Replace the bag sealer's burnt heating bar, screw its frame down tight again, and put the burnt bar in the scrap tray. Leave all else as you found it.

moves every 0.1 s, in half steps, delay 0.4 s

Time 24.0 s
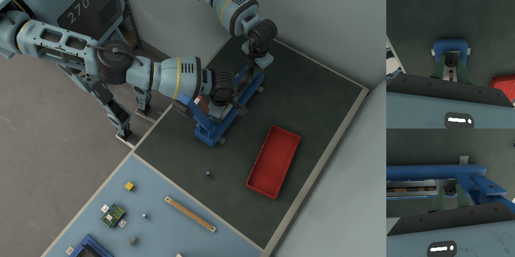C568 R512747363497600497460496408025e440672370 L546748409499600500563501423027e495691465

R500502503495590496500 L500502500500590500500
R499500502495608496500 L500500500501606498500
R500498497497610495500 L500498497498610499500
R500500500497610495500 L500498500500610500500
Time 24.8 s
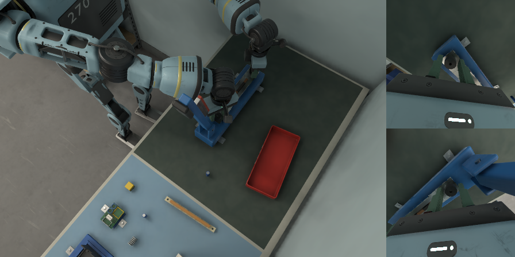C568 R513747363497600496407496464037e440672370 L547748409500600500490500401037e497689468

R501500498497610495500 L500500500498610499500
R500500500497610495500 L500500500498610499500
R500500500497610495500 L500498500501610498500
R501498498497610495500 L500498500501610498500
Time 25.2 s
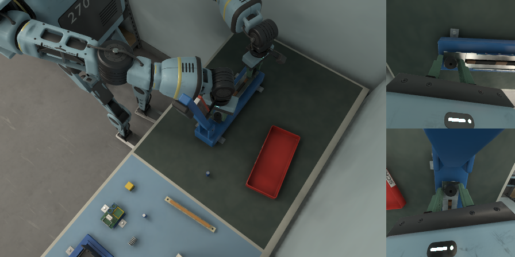C568 R513747363497600496410499544037e440672369 L547748409500600500420500440037e499687469

R502500501497610495500 L500500500500610500500
R499500502497610495500 L500500500500608500500
R500500500497608495500 L498500499500608500500
R500500497497608495500 L498500499501610498500
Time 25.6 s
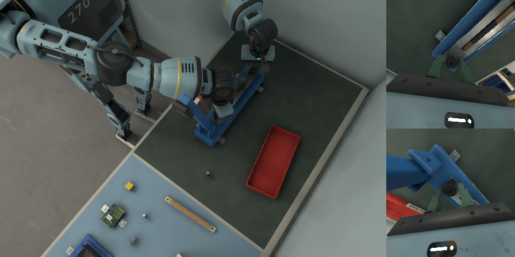C568 R513747363497600496471503596037e440672368 L547748409500600500402500518037e501685470

R500500503498602496500 L500498500501602498500
R500500500498564499500 L502498501500564500500e500500497
R500500500498524499500
R499500502 L500502500502504501500
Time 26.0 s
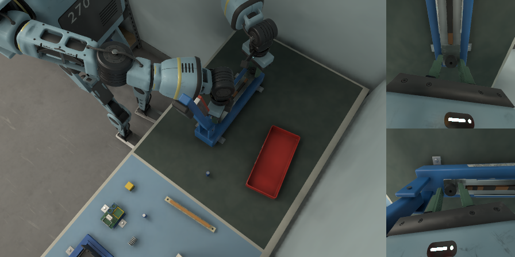C568 R513747363497600496551505586037e440672368 L547748409500600500446500584037e502683471

hold
hold
R500500500502494501463 L499500502500494500463
R502500501502482501500 L499500502500482500500
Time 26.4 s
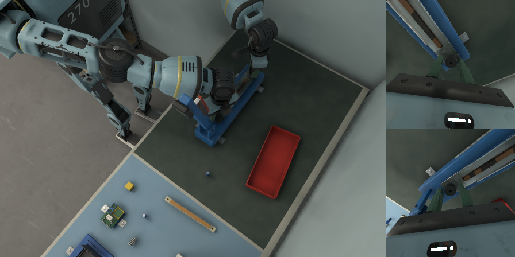C568 R513747363497600496586505551037e440672370 L547748409500600499493501600037e502682471

R502500501500448503500 L500500500500448500500
R500500500502412504500 L501500498500412500500
R500500500503392505500 L501500498498394499500
R500500500502388507500 L500500497498390499500
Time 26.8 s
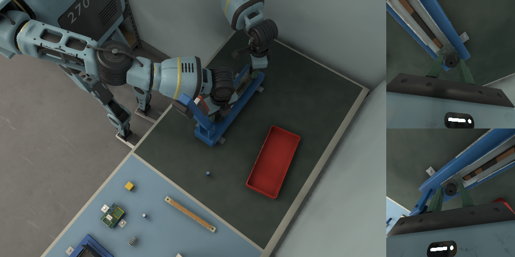C568 R513747363497600496584505554027e440672370 L547748409500600500490500599029e502682470

R500500500502390507500 L501500498499390502500
R500500500503390505500 L501500498497390500500
R500500500503390505500 L501500498498390499500e494514498
R498500499503390505500 L501500498498390499500
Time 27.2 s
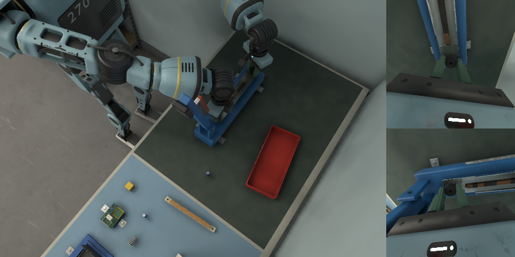C568 R513747363497600496543504590026e440672370 L547748409500600500439500580027e501683470

R498500499503392505500 L503500497498390499500
R498500499503392505500 L503500497498390499500
R500498500505390507500 L503500497498390499500
R500498500505390507500 L503500497498390499500
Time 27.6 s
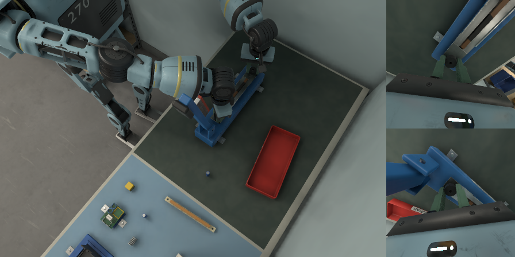C568 R513747363497600496453502588026e440672370 L547748409500600501400500499027e500685470

R500498500503390505500 L503500497498392499500
R500498500503390505500 L503500497498390499500e492514494
R500498500504390508500 L503500497498390499500
R500498500501390508500 L503500497497390500500
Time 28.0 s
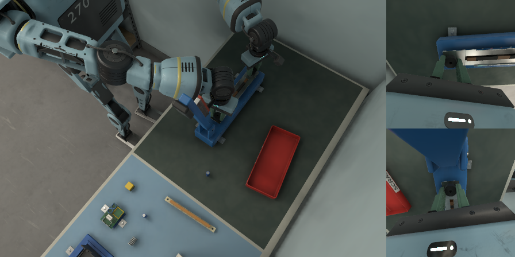C568 R513747363497600496406499535025e440672370 L546748409500600501426500433027e499686469

R500498500499390507500 L503500500497390500500
R500498500499398507500 L503500500499398502500
R500498500499436504500 L503500500500436500500
hold
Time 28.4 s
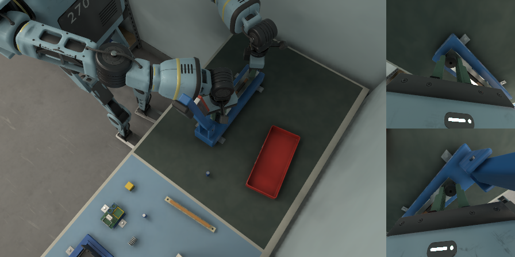C568 R513747363498600497411497455025e440672368 L546748409500600501499501400026e498689468

R500498500499496502500 L503500500498496499500
hold
hold
R500498500499506502512 L503500500498506499511
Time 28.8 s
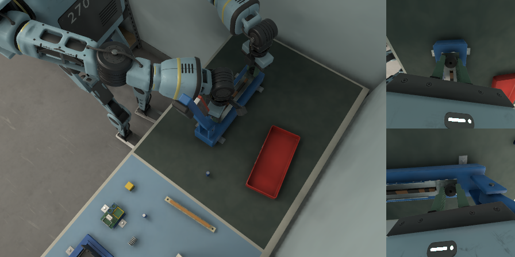C568 R513747363498600497459496409025e440672368 L547748409500600501562501422026e497690467

R500498500499518502500 L503500500498518499500
R500500500497554500500 L503500500500554500500
R498502499497590497500 L500502500500590500500
R500500500497606495500 L500500500500606500500e503498505
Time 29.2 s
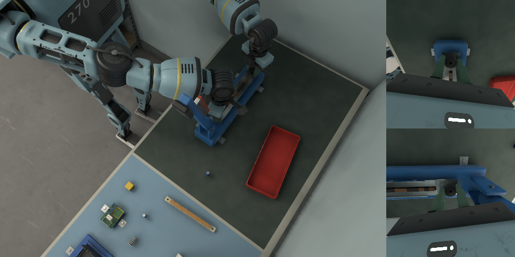C568 R513747363497600497461496408025e440672368 L547748409500600500564501423026e497690467

R500500497497608495500 L500500500501608498500
R500500500495608496500 L498500499500610500500
R500498500495610496500 L500498500498610499500
R500500503497610495500 L502500501498610499500
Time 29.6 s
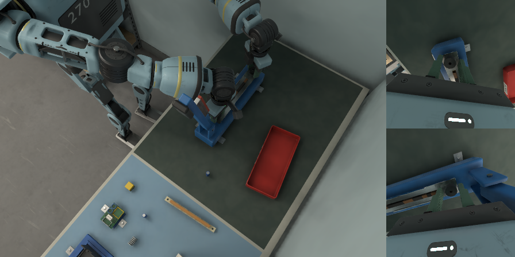C568 R513747363497600497429495430037e440672370 L547748409500600500530500405037e498689468

R500500500497610495500 L500500500500608500500
R501500498497610495500 L500498497500608500500
R500500500497610495500 L500498500501610498500
R499500502497608495500 L500500503501610498500
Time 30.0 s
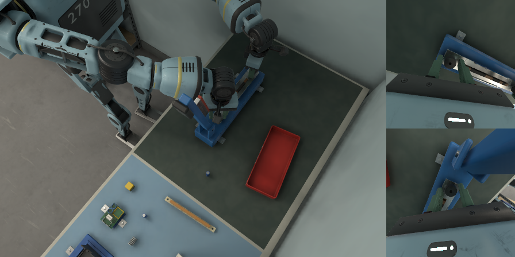C568 R513747363496600496400497504037e440672370 L547748409500600500451500413037e499688469

R500498500497608495500 L500500500500610500500
R501500498497610495500 L501500498500610500500e500496497
R501500498497610495500 L500500500500610500500
R499500502495610496500 L499500502500610500500
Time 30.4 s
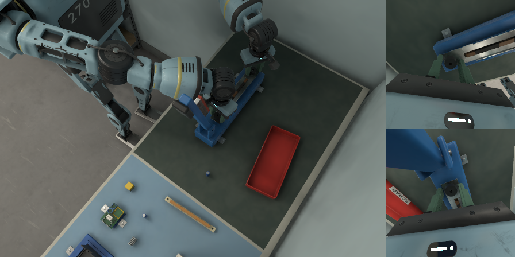C568 R513747363497600496436501577037e440672369 L547748409500600500403500477037e500685470

R500500500495610496500 L500500500501608498500
R502500501497610495500 L501500498501608498500
R500500500497602495500 L500500500500602500500
R498500499497564497500 L500498500500564500500
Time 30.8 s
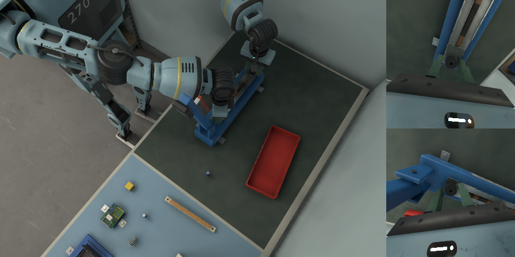C568 R513747363497600496522504597037e440672369 L547748409500600500424500565037e501684471

R500500500498522499500 L500498500500524500500
hold
hold
R500500500500494500463 L500500500500494500463
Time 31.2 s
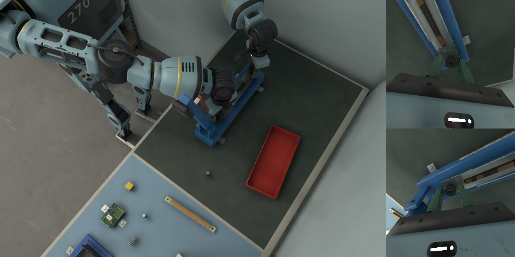C568 R513747363497600496580505560037e440672370 L547748409500600500483500598037e502682471

R500500500502484501500 L500500500500482500500
R500498500503448503500 L500502500500448500500
R500498500502410504500 L500500500500410500500
R500498500503394505500 L500500497499394502500
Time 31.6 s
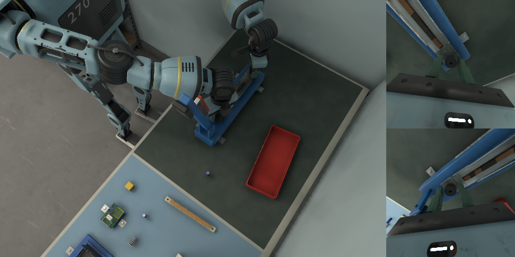C568 R513747363497600496586505551037e440672369 L547748409500600500493500600037e502682471

R500498500503392505500 L500500497499390502500e494512495
R500498500503390505500 L500502497499390502500
R500498500503390505500 L500500497499390502500
R500498500503390505500 L500502497499390502500
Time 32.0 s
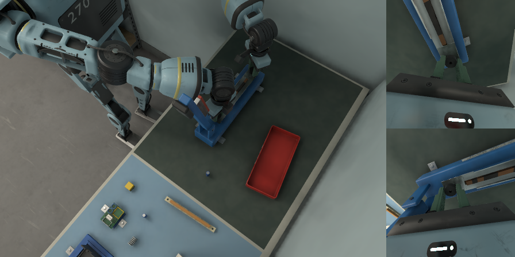C568 R513747363497600496560505580026e440672369 L547748409500600500457500590025e502682471

R500500500503390505500 L500502497497390500500
R500500500503390505500 L503502497497390500500
R498500499503390505500 L503502497497392500500e492512494
R500500497503390505500 L503502497497392500500
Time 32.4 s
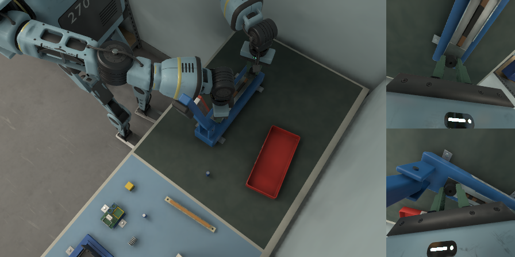C568 R513747363497600496473503596026e440672369 L547748409500600501402500519025e501685470

R500500497504392508500 L503502497497390500500
R500500497502392507500 L503502497497390500500
R500500500503390505500 L503502497497390500500
R500498500502390507500 L503502497497390500500
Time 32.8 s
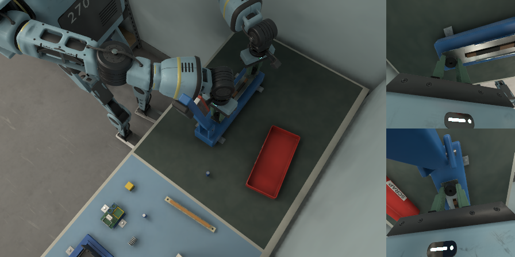C568 R513747363498600496410500545026e440672368 L546748409500600501419501441025e499687469

R500498500502390507500 L504502498498390499500e490516497
R500498500502390507500 L504502498498390499500
R500498500502398507500 L504502498498398499500
R500498500499436504500 L503502500498436499500
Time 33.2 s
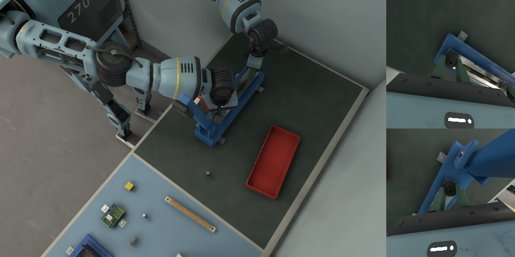C568 R513747363498600496403497475025e440672367 L546748409500600501478501402025e498688468

hold
hold
R500500500499500502500 L503502500498500499500
hold
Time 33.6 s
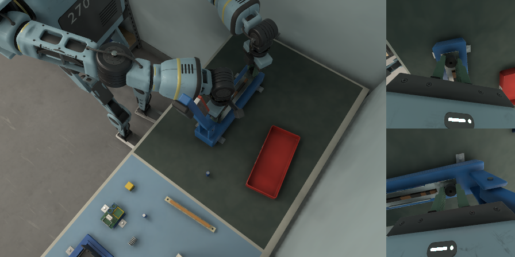C568 R513747363497600497451496413025e440672367 L546748409499600501555501417025e497690467

hold
R500500500497504500512 L503502500498506499512
R500500500497516500500 L503502500498516499500
R500500500496552499500 L503502500498552499500
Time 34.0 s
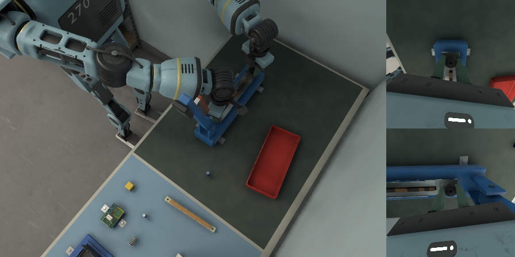C568 R513747363497600497460496408025e440672368 L546748409499600501564501423025e497690466

R500498500497590497500 L500498500498590499500
R498500499497606495500 L500498500498606499500
R500500500497610495500 L500500500500610500500
R501500498497610495500 L500500500501610498500
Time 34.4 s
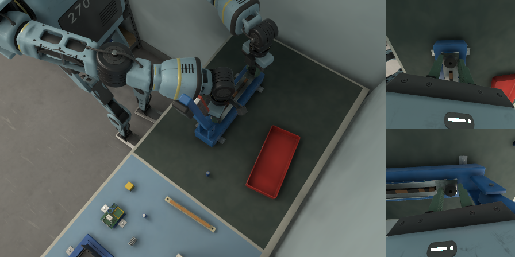C568 R513747363497600496456495411037e440672368 L547748409499600501560501420037e497690467

R502500501497610495500 L500498500500610500500
R500500500497610495500 L500500500500610500500e502494501
R500500500497608495500 L500500500500608500500
R500500500497608495500 L500500500500608500500
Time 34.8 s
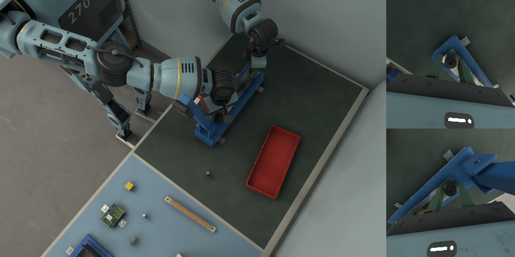C568 R513747363497600496407496464037e440672368 L547748409500600500490500401037e498688468

R500502500497610495500 L500500500500610500500
R500500500497610495500 L501500498500610500500
R500498500497610495500 L500500500500610500500
R498500499497610495500 L500500500500610500500
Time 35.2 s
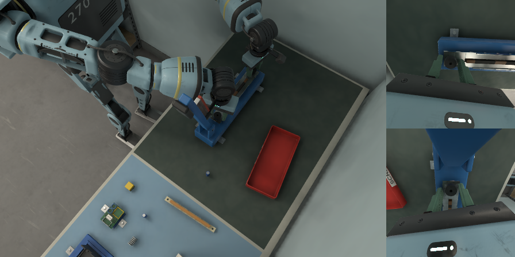C568 R513747363497600496410499544037e440672369 L547748409500600500420500440037e499686469

R500500500497610495500 L500498500498610499500
R501500498497608495500 L500500500500608500500
R502500501497608495500 L500500500501608498500
R500500500497610495500 L500500500501610498500e502498501
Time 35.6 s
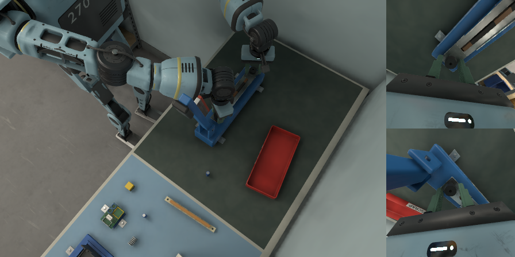C568 R513747363497600496471503596037e440672368 L547748409500600500402500518037e501684470

R500500500497602497500 L502500501500602500500
R500500500498564499500 L500500500500564500500
R500500503498524499500 L502498501500524500500
hold
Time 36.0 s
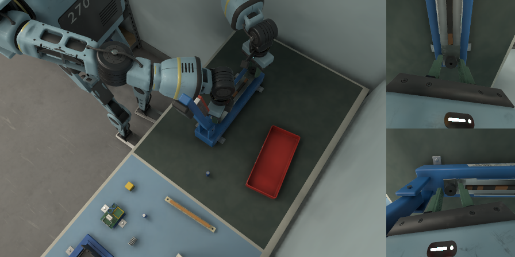C568 R513747363497600496559505580037e440672368 L547748409500600500455500590037e502682471

hold
R500500500500494500463 L498500499500494500463
R500500500502482501500 L500500500500482500500
R500500500503446503500 L500500500500446500500
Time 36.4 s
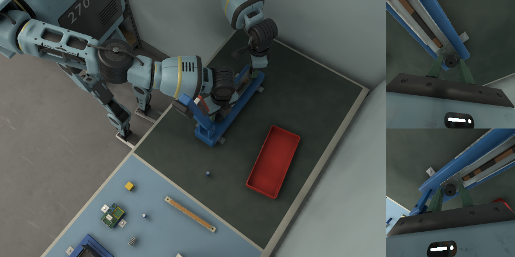C568 R513747363497600496586505551037e440672370 L547748409500600500493500600037e502682471

R499500502502410504500 L501500498500410500500
R500500500502394504500 L501500498499394502500
R500500500503392505500 L501500498497392500500
R500500500503392505500 L501500498498390499500
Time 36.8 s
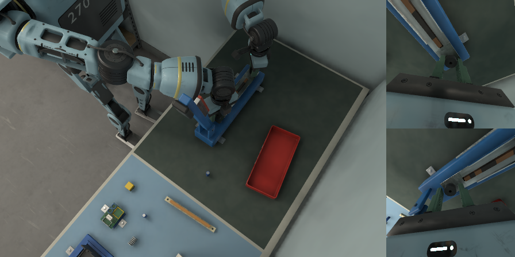C568 R513747363497600496583505556037e440672370 L547748409500600500488500599027e502682471

R500500500503390505500 L500500497500390500500e493514496
R500500500502390507500 L500500497500390500500
R500498500502390507500 L501500498498392499500
R500500500503390505500 L501500498498392499500
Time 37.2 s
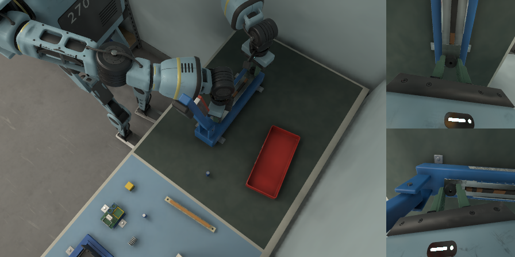C568 R513747363497600496514504599027e439672367 L547748409500600500418500557027e501683471

R500500500505390507500 L503500497498390499500
R500498500505390507500 L503500497498390499500
R500498500505392507500 L503500497498390499500
R500498500505390507500 L503500497497390500500e490512494
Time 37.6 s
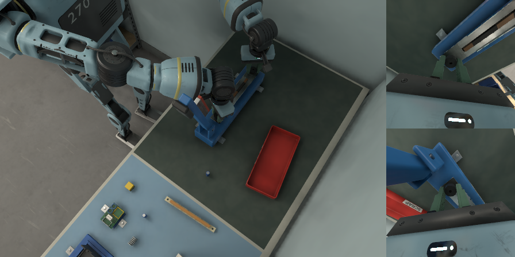C568 R513747363497600495444502583027e440672367 L547748409500600501401500489026e500685470

R500498500505390507500 L503500497497390500500
R500498500504390508500 L503500497498390499500
R501498498502390507500 L503500497498390499500
R501498498502390507500 L501500498497390500500
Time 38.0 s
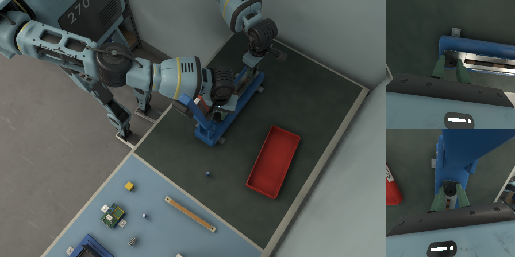C568 R513747363498600496400498506027e440672367 L546748409500600501450501413026e499688469

R501498498502398507500 L501500498497398500500
R501498498499436504500 L503502500497436500500
hold
L503502500500496500500
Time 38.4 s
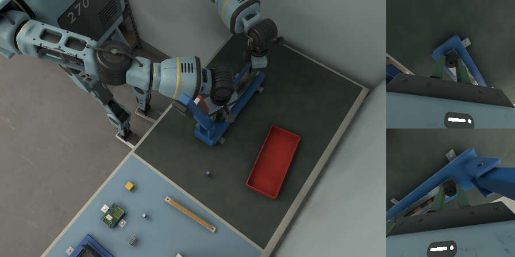C568 R513747363498600497429496430027e440672369 L546748409500600501530501405026e497689467

R501498498497500500500
hold
hold
hold
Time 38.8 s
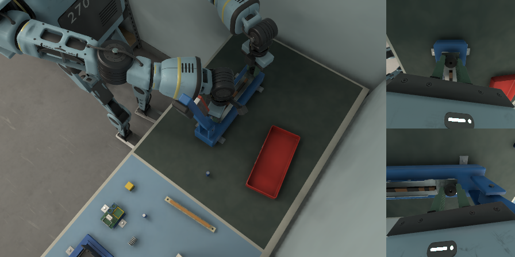C568 R513747363497600497460496408027e440672369 L547748409500600500564500423026e497690467

hold
R501498498497506500510 L503502500500506500511
R501498498497518500500 L503502500500518500500
R500500500496552499500 L502502501500554500500
R499502502497588497500 L500500500501590498500
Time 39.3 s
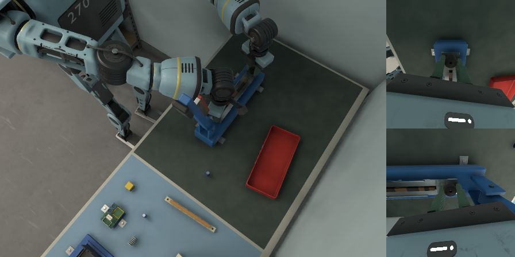C568 R513747363497600497461496408027e440672369 L547748409500600500564500423026e497690467

R499500502497606495500 L500498500501606498500
R499500502497610495500 L500498500500608500500e503498505
R501500498497610495500 L500500500500610500500
R501500498497610495500 L500500500500610500500
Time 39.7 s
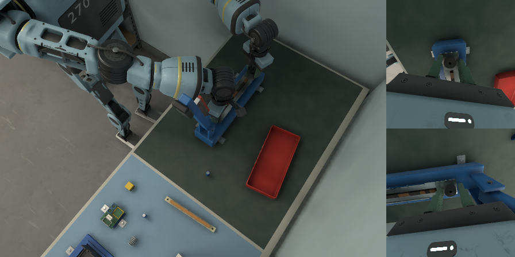C568 R513747363497600496444495417037e440672370 L547748409500600500548500412037e497689467

R500498500497610495500 L502498501500610500500
R500500500497610495500 L500500500500610500500
R500502500497610495500 L498500499500610500500
R500500500497608495500 L500498500500610500500
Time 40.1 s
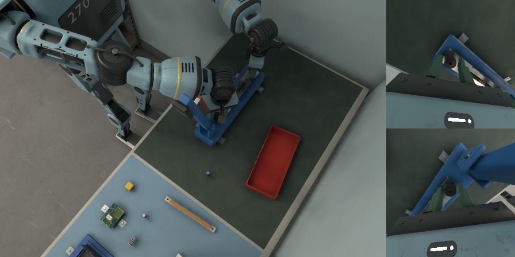C568 R513747363497600496401496484037e440672369 L547748409500600501470501405037e498688468

R501498498497608495500 L502500501500608500500
R500500500497610495500 L500500500500608500500
R500500500495610496500 L500498500500610500500
R500500500495610496500 L500498500500610500500
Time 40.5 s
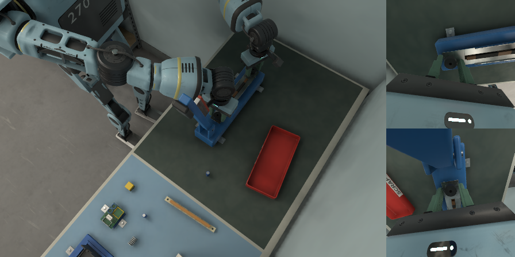C568 R513747363497600496421500562037e440672368 L547748409500600500409500458037e500686470

R500500503497610495500 L500500500500610500500e502498501
R500500500497610495500 L500500500500610500500
R501500498497610495500 L498500499500610500500
R500498500497602495500 L501498498500602497500
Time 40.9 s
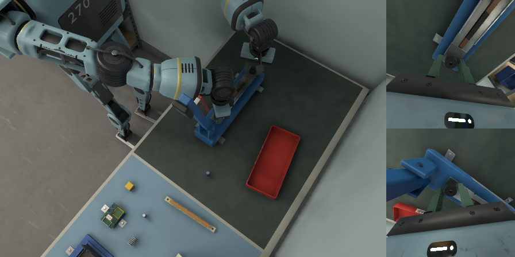C568 R513747363497600496502504600037e440672369 L547748409500600500412500547037e502683471

R500500500497562497500 L502500501501564498500
R501500498498522499500 L500500500500522500500
L500500500
R498500499
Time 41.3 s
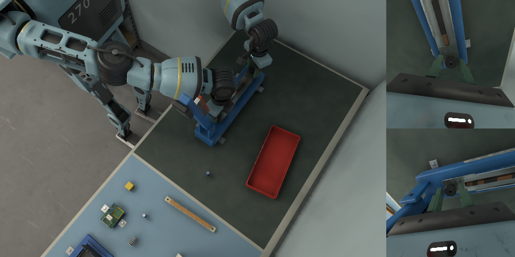C568 R513747363497600496568505573037e440672369 L547748409500600500465500594037e502682471

hold
hold
R500500500500494500463 L500500500500496500463
R500500500502484501500 L500500500500484500500
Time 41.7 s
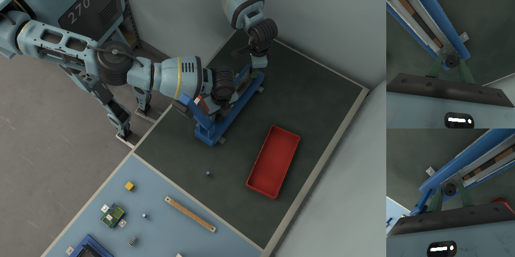C568 R513747363497600496586505551037e440672368 L547748409500600500493500600037e502682471

R500498500502448504500 L500500500500448500500
R500498500502410504500 L498500499499410502500
R500498500503394505500 L498500499499394502500
R500498500502390507500 L500500497499390502500
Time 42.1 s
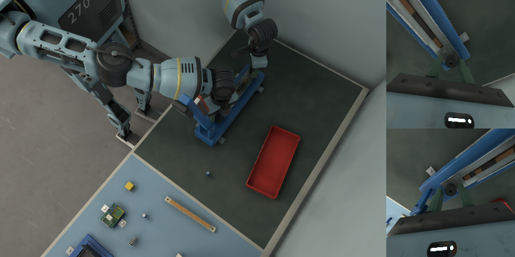C568 R513747363497600496585505553031e440672367 L547748409500600500492500600037e502682471

R500498500502390507500 L500500497499390502500e492512494
R500498500501390506500 L500500497499390502500
R498498499501390506500 L500500497499390502500
R498498499502390507500 L501500496499390502500
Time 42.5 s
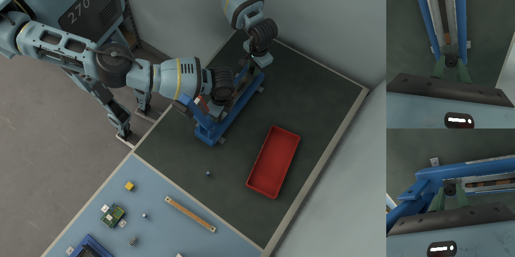C568 R513747363497600497543504590026e440672367 L547748409500600500439500579027e502683471

R498498499502392507500 L501500496497392500500
R500500500503390505500 L503500497497390500500
R500500500503390505500 L503500497498390499500
R501500498503390505500 L503500497498390499500e491512492
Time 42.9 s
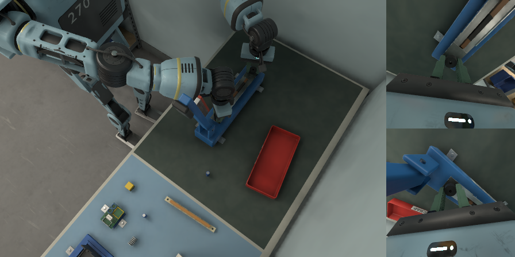C568 R513747363497600496453502588026e440672368 L547748409500600501400500498027e501685470

R501500498505390507500 L503500497497390500500
R500498497505392507500 L503500497497390500500
R500498497505392507500 L503500497497390500500
R500498497504390508500 L503500497497392500500
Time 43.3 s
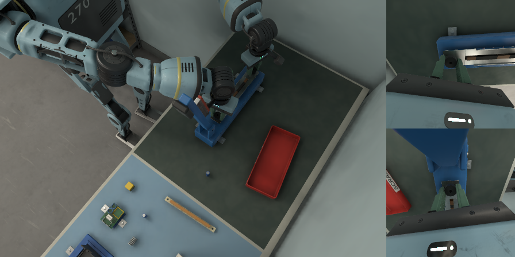C568 R513747363497600495406499535025e440672367 L546748409500600501426501433027e500686470

R500498497502390507500 L504500498497392500500
R501498498502398507500 L504500498497398500500
R501498498501436506500 L503500500498436499500
L503500500498476499500
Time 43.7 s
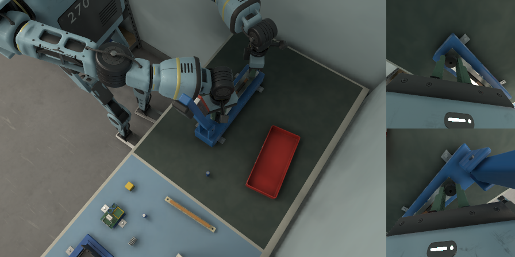C568 R513747363498600496410497456025e439672367 L546748409500600501499501400027e498688468

hold
R501500498497500500500
hold
hold
